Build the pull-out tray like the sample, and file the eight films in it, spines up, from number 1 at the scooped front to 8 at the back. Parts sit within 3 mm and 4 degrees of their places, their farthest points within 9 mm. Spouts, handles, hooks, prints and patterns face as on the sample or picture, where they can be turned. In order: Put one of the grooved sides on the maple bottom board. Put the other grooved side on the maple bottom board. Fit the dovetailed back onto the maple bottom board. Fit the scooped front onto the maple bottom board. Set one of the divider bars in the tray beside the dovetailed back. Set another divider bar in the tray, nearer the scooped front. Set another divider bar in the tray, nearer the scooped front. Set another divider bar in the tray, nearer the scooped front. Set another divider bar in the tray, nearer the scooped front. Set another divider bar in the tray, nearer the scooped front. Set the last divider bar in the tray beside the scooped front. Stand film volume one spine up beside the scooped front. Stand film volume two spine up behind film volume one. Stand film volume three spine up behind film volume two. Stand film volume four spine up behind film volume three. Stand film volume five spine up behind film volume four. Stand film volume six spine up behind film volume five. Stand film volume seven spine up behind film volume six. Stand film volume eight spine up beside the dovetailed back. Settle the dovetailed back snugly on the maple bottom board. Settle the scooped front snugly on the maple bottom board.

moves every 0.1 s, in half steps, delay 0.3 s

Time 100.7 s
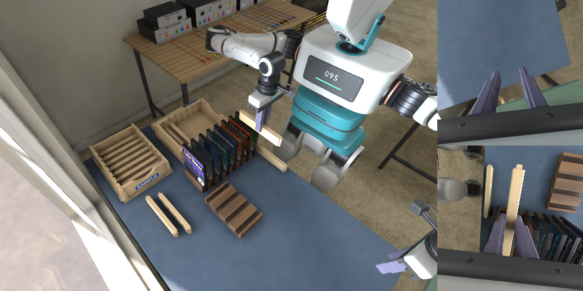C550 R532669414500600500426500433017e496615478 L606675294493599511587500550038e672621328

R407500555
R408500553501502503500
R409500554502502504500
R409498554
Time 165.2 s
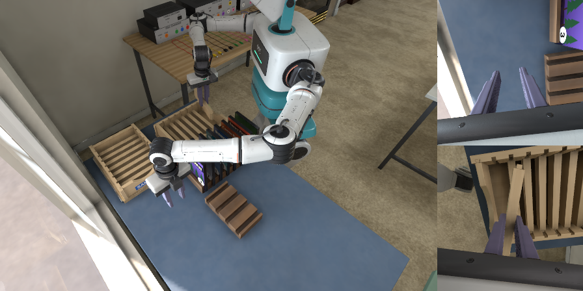C550 R481699481498600503413500450017e474635553 L461695351500600500575500566038e536623353

R507516500500488500500
R503522499
R500522500
R500514500500500500500
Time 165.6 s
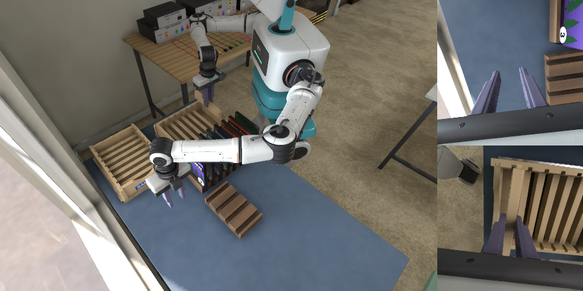C550 R485700480498600503424500435017e474636552 L461695351500600500575500566038e536623353

hold
hold
hold
R503504499
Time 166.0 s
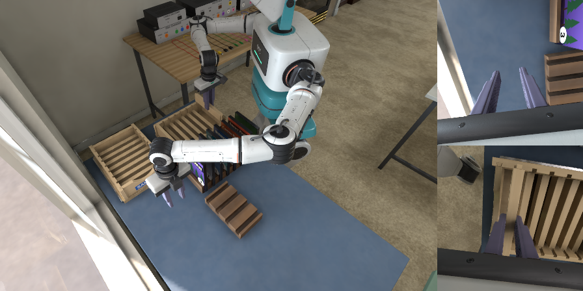C550 R486704480497600503425500434017e474638552 L461695351500600500575500566038e536623353

R504508501
R503510499
R500510500
R500510500
R500508500
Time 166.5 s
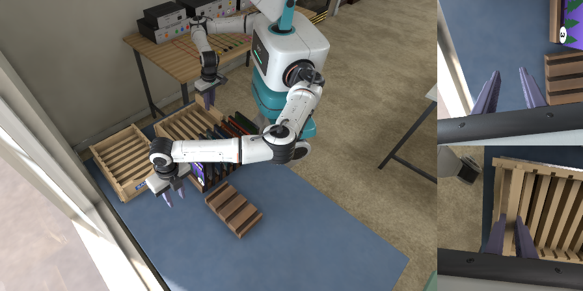C550 R486705480497600503425500434017e474639552 L461695351500600500575500566038e536623353

R501506498
R502504497
R502508497498500499500
R501510498497500498500
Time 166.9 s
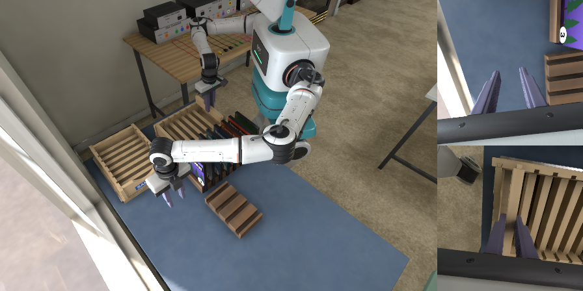C550 R486707480497600503425500434017e474640552 L461695351500600500575500566038e536623353

R500516500497500498500
R500520500497500498500
R500516500
R500512500
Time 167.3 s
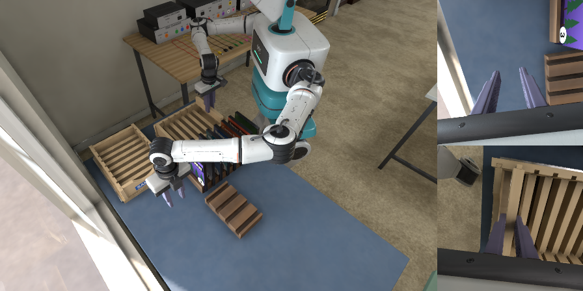C550 R486708480499600501425500434017e475641553 L461695351500600500575500566038e536623353

hold
hold
R500516500
R500526500
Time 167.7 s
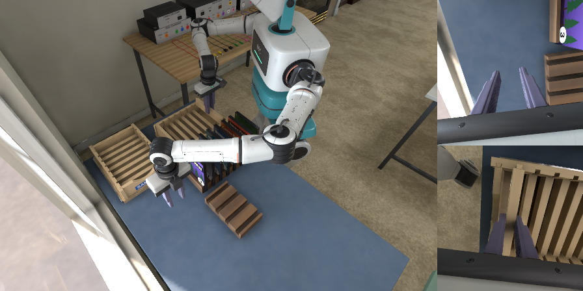C550 R486710480500600500425500434017e475642554 L461695351500600500575500566038e536623353

R500542500
R499554502
R499558502
R499556502
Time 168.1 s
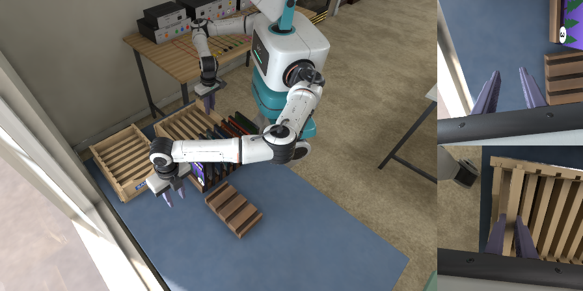C550 R486713480500600500425500434017e476644554 L461695351500600500575500566038e536623353

R499546502
R501534503
R499522502
hold
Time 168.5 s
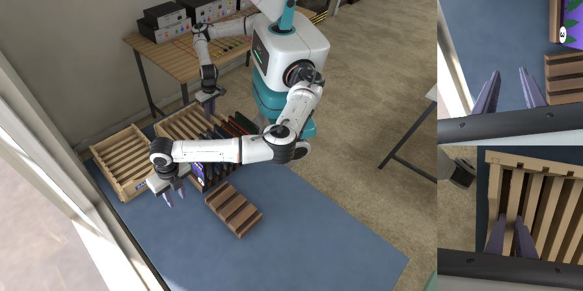C550 R486723480500600500425500434017e477649554 L461695351500600500575500566038e536623353

hold
R499510502
R499504502501500498510
R499502502501500498508
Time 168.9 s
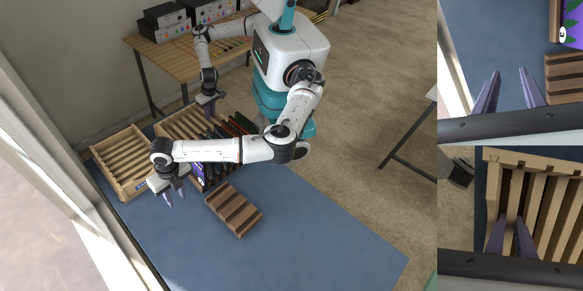C550 R486725480499600500425500434017e477649554 L461695351500600500575500566038e536623353

hold
hold
hold
hold
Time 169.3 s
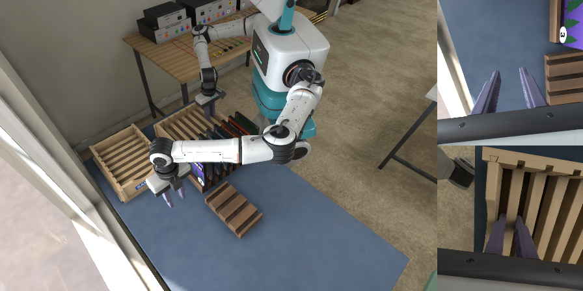C550 R486725480500600501425500434025e477649554 L461695351500600500575500566038e536623353

R500488500
R500474500
R500450500
R502426501500504500500
